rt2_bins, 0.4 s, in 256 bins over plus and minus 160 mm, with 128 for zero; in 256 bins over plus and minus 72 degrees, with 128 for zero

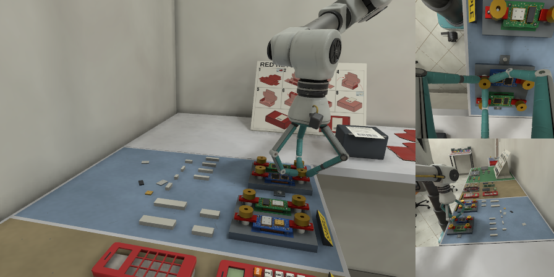R 226 -299 14, 0 -4 -100, 88 -47 2, 20, tips 0 -16 167, 15 8 167, -14 9 166. Base. Camera 308 315 298, 21 -93 -30, -97 -22 2

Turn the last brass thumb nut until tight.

0 128 128 127 129 125 48 248 128 129 128 127 128 128 129 127 127 128 128 128
